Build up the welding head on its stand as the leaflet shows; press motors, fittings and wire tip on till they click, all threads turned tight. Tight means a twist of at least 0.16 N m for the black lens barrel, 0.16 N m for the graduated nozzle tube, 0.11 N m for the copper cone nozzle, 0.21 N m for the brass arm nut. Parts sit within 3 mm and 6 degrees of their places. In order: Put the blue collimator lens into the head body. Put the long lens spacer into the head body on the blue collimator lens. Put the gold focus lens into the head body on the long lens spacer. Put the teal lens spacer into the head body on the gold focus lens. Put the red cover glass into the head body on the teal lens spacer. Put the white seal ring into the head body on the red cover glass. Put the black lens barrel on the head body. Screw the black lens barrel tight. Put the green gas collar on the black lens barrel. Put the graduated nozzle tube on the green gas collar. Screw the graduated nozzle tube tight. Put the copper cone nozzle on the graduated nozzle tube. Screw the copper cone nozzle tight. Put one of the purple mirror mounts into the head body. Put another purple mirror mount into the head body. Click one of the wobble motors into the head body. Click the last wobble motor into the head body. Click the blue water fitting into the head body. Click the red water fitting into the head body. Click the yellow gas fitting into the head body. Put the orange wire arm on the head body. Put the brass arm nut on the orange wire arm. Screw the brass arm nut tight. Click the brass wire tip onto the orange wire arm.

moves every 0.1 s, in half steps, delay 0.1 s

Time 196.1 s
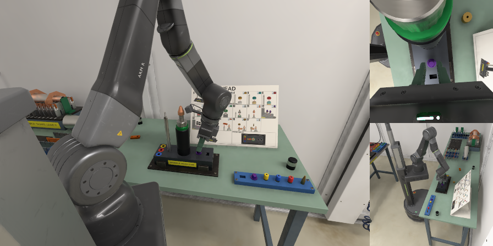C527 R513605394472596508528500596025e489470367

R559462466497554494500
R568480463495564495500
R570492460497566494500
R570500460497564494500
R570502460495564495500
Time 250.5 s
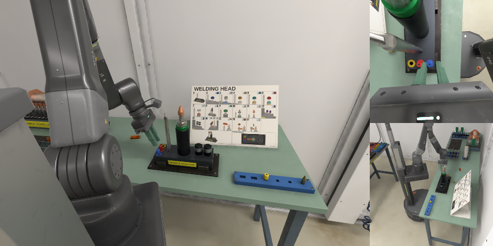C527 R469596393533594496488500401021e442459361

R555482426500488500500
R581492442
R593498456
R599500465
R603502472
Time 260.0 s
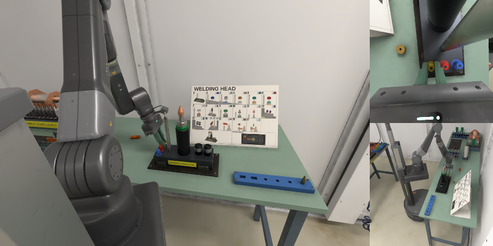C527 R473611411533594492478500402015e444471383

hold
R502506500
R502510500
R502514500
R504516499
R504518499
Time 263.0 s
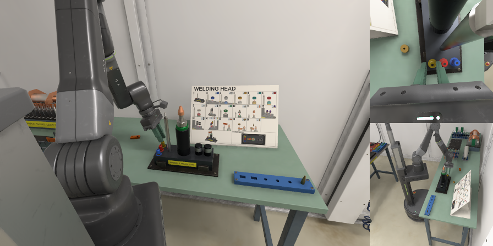C527 R472603413531595493478500402021e444467376

R428480563504490520500
R423498568502490522500
R421510568502488522500
R421518568502488520500
R423524566501488516500
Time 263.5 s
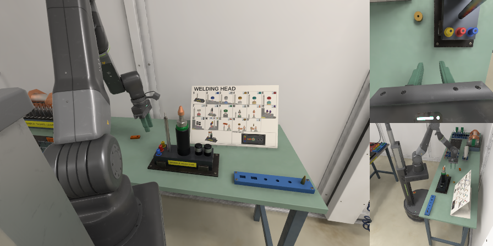C527 R454599430514599498488500401036e439467376

R427530565502490512500
R428534563502490510500
R432538560502490510500
R441542552502490508500
R455544541501492506500
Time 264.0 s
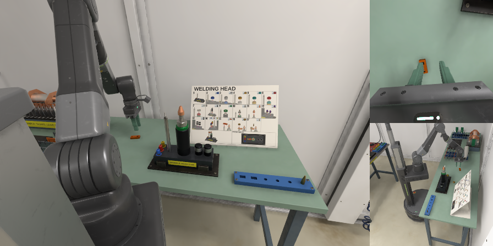C527 R434608448503600500498500400036e431478389

R472538526
R490528510500498502500
R498516500
R500506498
hold
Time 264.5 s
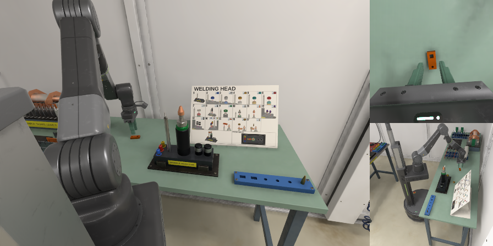C527 R427617455500600500502500400036e427487397

hold
hold
R502510498
R499524496
R499534496500498500500
R499534496
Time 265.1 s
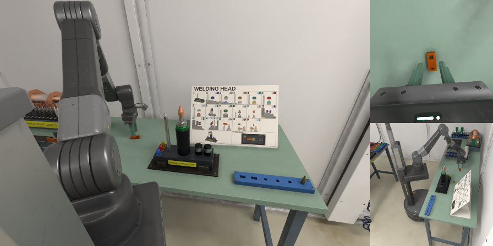C527 R427620455500600500502500400036e426488398

R500526498
R500516498
hold
hold
R502498500500500500475
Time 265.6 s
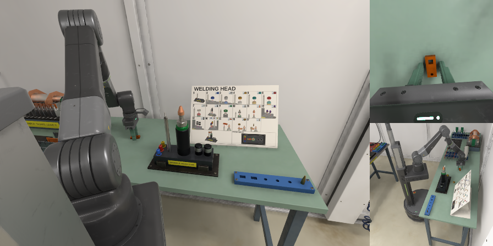C527 R427627455500600500503500400036e425492401

hold
hold
hold
hold
hold
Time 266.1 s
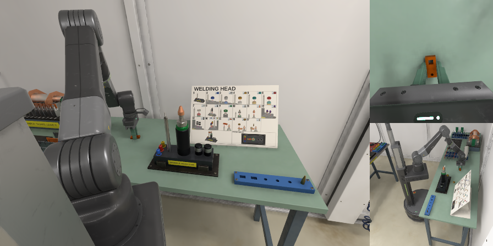C527 R427627455500600500503500400021e425492401

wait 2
R500484498500498500500
R503468493500494500500
R519452482500476500500
R535440469500454500500
R543434461500442500500
R545434459500436500500
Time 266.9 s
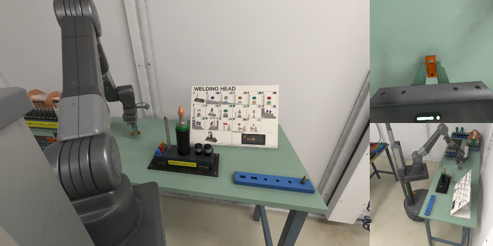C527 R431617451500600500522500402021e429484395

R547436458500434500500
R549438456500434498500
R549438456498434498500
R547440456498434498500
R543444461500438500500
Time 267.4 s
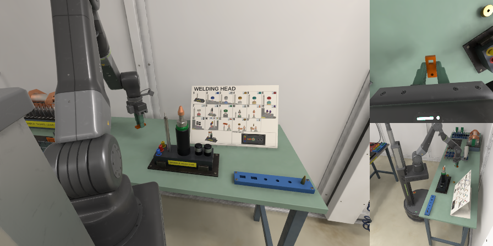C527 R443600439500600500575500434021e438470380

R540448464500442500500
R536454467500448498500
R533456469500454498500
R538450464498448500500
R543444459500438500500
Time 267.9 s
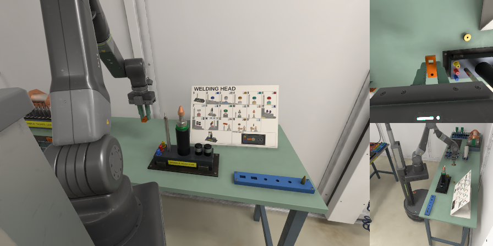C527 R454586430500600500598500482021e444461365

R547440456500434500500
R547440456500434498500
R545442459500434498500
R545444457500432498500
R547448456498432500500
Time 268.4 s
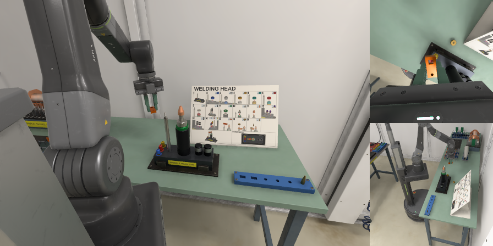C527 R466570418500600501591500542021e450454347

R547452456498434500500
R545464459500434498500
R545478459500434498500
R542502462500438500500
R536522467500448500500
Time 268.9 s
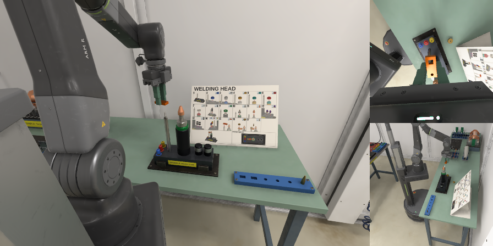C527 R479559406500600500547500588021e452451333

R523530479500468498500
R507526493500486498500
R500514498
hold
hold
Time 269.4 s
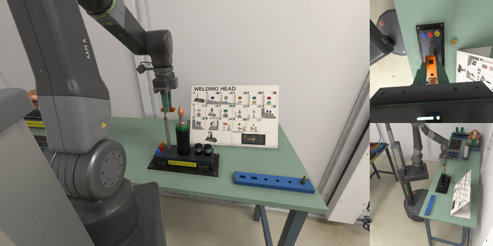C527 R484565401500600500522500598021e453451334

R498504500
R498512500
R498518500
R498520498
R498522498
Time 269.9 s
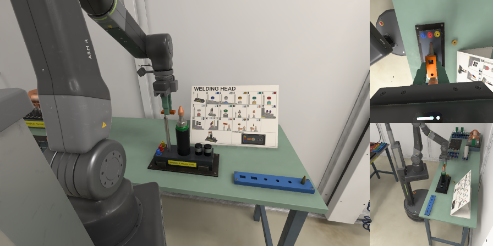C527 R484568401500600500522500597021e453451336

R500522500
R500518500
R500514498
R500508498
hold
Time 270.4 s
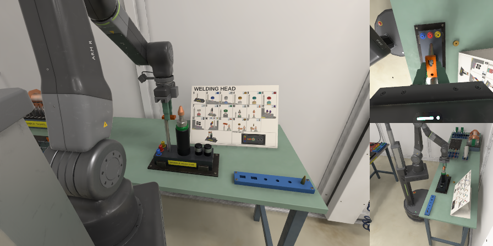C527 R484573401500600500522500597021e454452340

hold
R500500500500500500510
hold
hold
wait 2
R498500498
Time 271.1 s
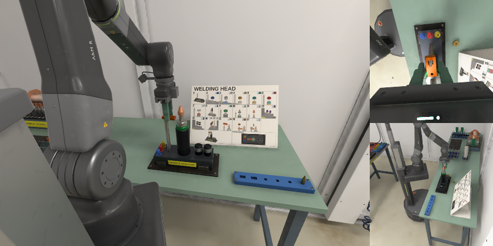C527 R484573402500600500522500597031e454452340

R498492498
R500478498
R503462506500498500510
R506450519500492500500
R511456539500482500500
R519480559500472500500
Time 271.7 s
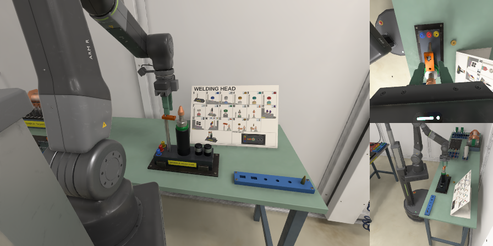C527 R485566403500600500520500598031e453451336

R521516569500468500500
R516554564500468500500
R510580553500470500500
R506592544502474500500
R503596536502478500500
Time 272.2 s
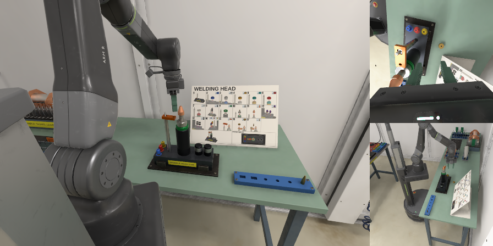C527 R490573420500600499491501600041e458457355

R502598530502480500500
R501600528502482500500
R501600524502484500500
R499592518502486498500
R500580510502490498500
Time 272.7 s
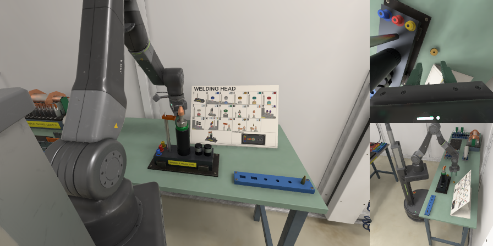C527 R491601429500600500473500596041e463469379

R499560504
R500538500500498500500
R500518498
hold
hold
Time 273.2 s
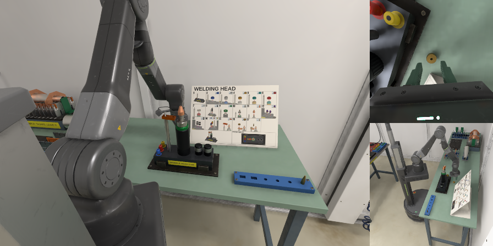C527 R491616431500600500468501595041e465478390

hold
hold
R498512498
R495528497
R493538497
R495538497
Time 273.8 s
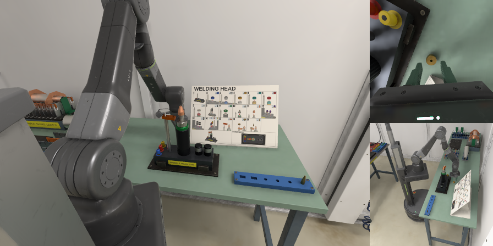C527 R491619431500600500468500595041e465480392

R497530496
R500518498
R500508498
hold
hold
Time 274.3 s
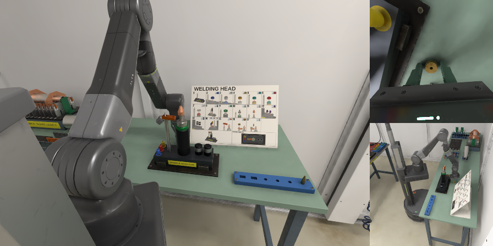C527 R490626431500600500468500595041e466485397

R498498498502500500474
hold
R500498498500500500500
hold
hold
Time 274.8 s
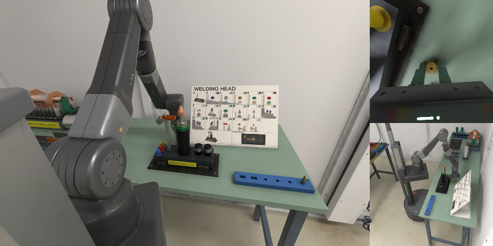C527 R490626431500600500468500595027e466485397

hold
R498484498
R497464496
R496436491500496500500
R495412487500492500500
R493398483500488500500
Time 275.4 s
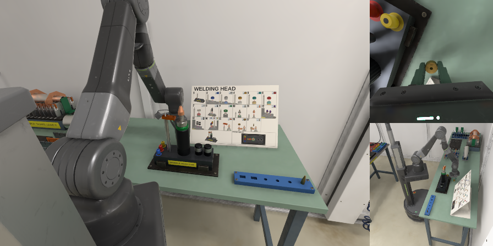C527 R490616430500600500466500594027e465480391

R492396479500486500500
R491396475498486500500
R491396473498486500500
R490396469500486500500
R489398465500484500500
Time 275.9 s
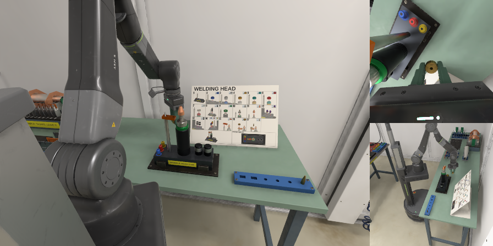C527 R488588424500600500454500589027e460463369

R488400459500480500500
R485406456498478500500
R484418446498474500500
R482434440500472500500
R484470440500472500500
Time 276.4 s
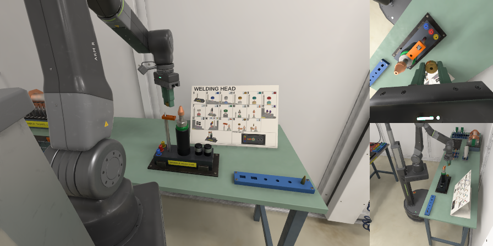C527 R484562412500600500436500577027e454453343

R486506446498474500500
R490522467498484500500
R496522489
R500514498
hold
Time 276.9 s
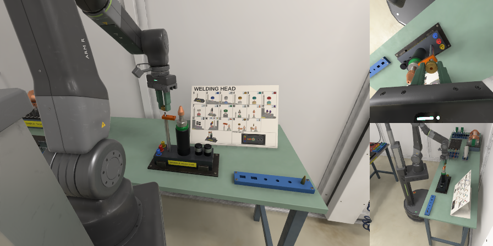C527 R481564402500600500425500566027e452451333

hold
R498504498
R496508499
R498510498
R500510500
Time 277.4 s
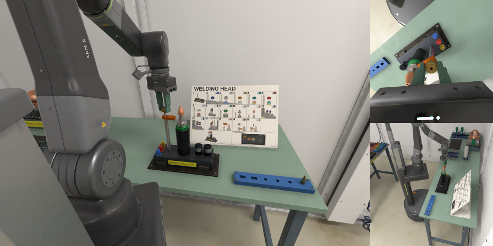C527 R481566402500600500425500566027e452451334

R500512500
R498514498
R498512498
R500510500
hold
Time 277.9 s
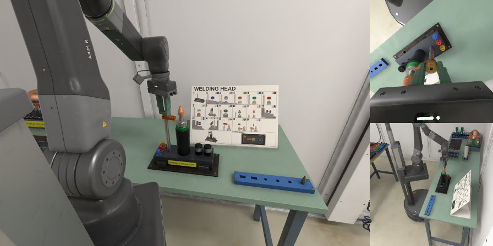C527 R481569402500600500425500566027e452452337

hold
R500502500500524500500
R500502500500552500500
R500502500500578500500
R500502500500598500500
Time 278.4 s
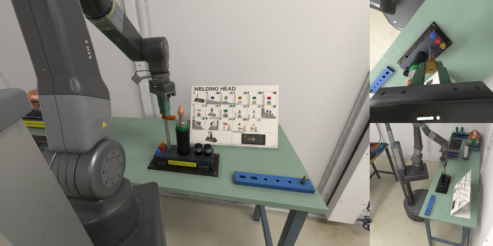C527 R481570402500600500445500584027e453452337

R500502498500608500500
R500502498500610500500
R500502498500610500500
R500502498500610500500
R500502498500610500500
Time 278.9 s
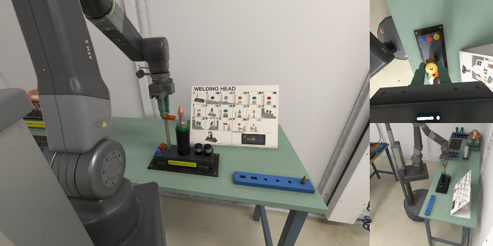C527 R481570402500600500543500590027e453452337

R500502498500610500500
R500502498500610500500
R500502498500610500500
R500502498500610500500
R500502498500610500500
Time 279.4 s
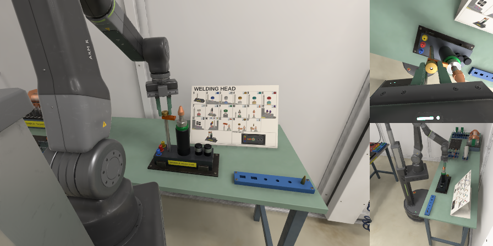C527 R481570402500600500600500509027e453452337

R500502498500610500500
R500502498500610500500
R500502498500608500500
R500502500500608500500
R500502500500610500500
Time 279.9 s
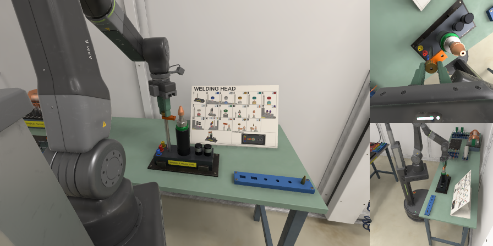C527 R481570402500600500558500419027e453452337

R500502500500610500500
R500502500500610500500
R500502500500610500500
R500502500500610500500
R500502500500610500500
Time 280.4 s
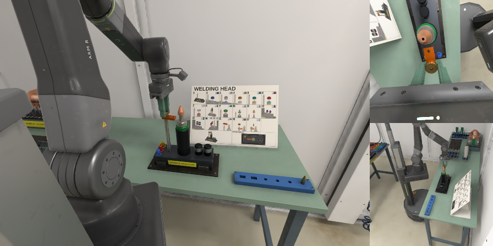C527 R481570402500600500450500413027e453452337

R500502500500610500500
R500502500500606500500
R500502500500590500500
R500502500500570500500
R500502500500546500500
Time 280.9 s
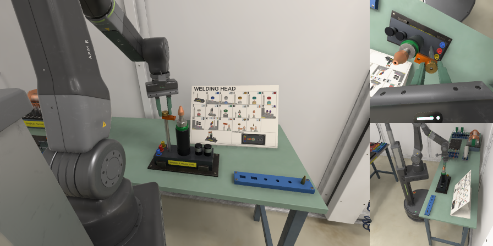C527 R481570402500600500402500479027e453452337

R500502500500526500500
R500502500500512500500
hold
R500502500500502500500
hold
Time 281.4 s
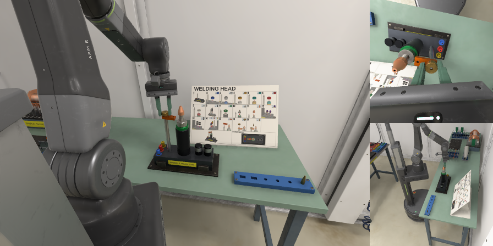C527 R481570402500600500400500496027e453452337

hold
R500502500500500500510
R500502500500500500508
hold
hold
R500500498500496500500
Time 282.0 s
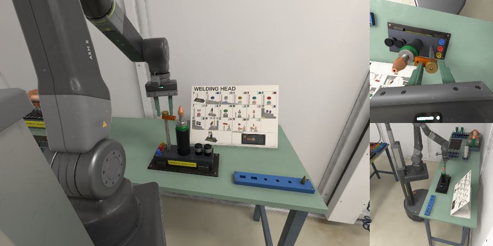C527 R481570402500600500400500497035e453452337

R500498498500476500500
R500498498500450500500
R500498498500422500500
R498498500500402500500
R498498500500394500500
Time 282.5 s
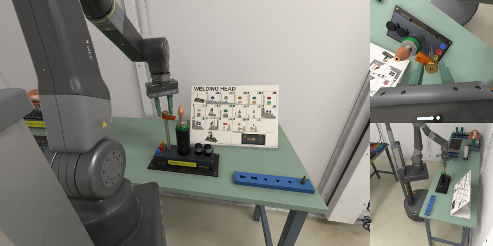C527 R481570402500600500412500452035e453452337

R500500498500392500500
R500500498500390500500
R500500498500390500500
R500500500500392500500
R500500500500392500500
